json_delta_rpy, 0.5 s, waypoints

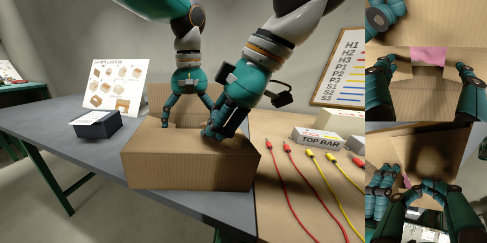R 441 -50 121, 21 35 -91, -98 8 -20, 0, tips 0 -4 143, 12 1 143, -12 3 146. L 524 -8 98, 0 -4 -100, 5 100 -4, 124, tips 0 71 145, 12 -69 147, -12 -70 146. Base. Head 2 25. Camera 198 3 258, 90 3 -43, 3 -100 0

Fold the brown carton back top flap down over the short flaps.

{"right": {"position": {"x": 2.6, "y": -1.7, "z": -9.9}, "rotation": {"roll": 0.0, "pitch": 0.4, "yaw": 0.0}, "thumb": {"thumb_x": 0.0, "thumb_y": -3.3, "thumb_z": 0.8}, "index": {"index_x": 0.0, "index_y": 4.0, "index_z": 3.0}, "middle": {"middle_x": 0.0, "middle_y": -0.8, "middle_z": -0.3}}, "left": {"position": {"x": 0.5, "y": 5.8, "z": 37.8}, "rotation": {"roll": -0.9, "pitch": 0.7, "yaw": 1.9}, "grip": 0.84, "thumb": {"thumb_x": 0.0, "thumb_y": -12.0, "thumb_z": 0.1}, "index": {"index_x": 0.0, "index_y": 10.6, "index_z": -0.2}, "middle": {"middle_x": 0.0, "middle_y": 12.1, "middle_z": 0.0}}, "base": {"forward": 0.1, "left": 0.1, "turn_left": 0.0}}
